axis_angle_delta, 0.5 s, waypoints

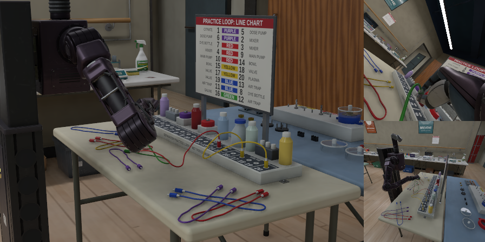R 359 24 145, 44 54 -72, 39 60 69, 0, tips 13 30 104, 14 49 105, 5 38 52, -9 36 47, -18 35 43. Base. Camera -384 -1550 526, 48 85 -22, 87 -49 0

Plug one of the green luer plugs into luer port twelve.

position: 6.2 -3.1 -1.2; rotation: 0.38 0.57 -0.73 36.9; gripper: 0.1; thumb: 0.4 1.9 -0.8; index: 0.3 -1.8 -0.8; middle: 0.0 0.0 0.1; ring: 0.0 0.0 0.0; little: 0.1 -0.1 0.0
base: 0.0 0.0 0.0
